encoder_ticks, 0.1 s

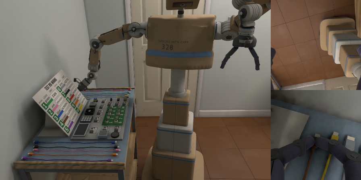R joints 17 79 -115 69 30 -36 -118, 129 -793 25, 37 -67 -64, -87 -49 0, 0, tips 0 -10 143, 0 6 142. L joints 143 35 -123 103 -83 41 -122, 361 303 416, 0 0 -100, 0 -100 0, 126, tips 0 75 146, 0 -74 147. Torso joints 660. Base. Camera 1364 98 772, -86 -26 -45, -27 96 -5
2244,2942,734,2833,2385,1637,704,0,0,-10,143,0,6,142,3676,2449,654,3225,1102,2509,663,126,0,75,146,0,-74,147,660,0,0,2048

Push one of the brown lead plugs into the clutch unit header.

2238,2917,739,2798,2369,1643,724,18,0,-18,146,0,17,147,3677,2448,655,3226,1101,2510,665,126,0,75,146,0,-74,147,659,0,0,2048
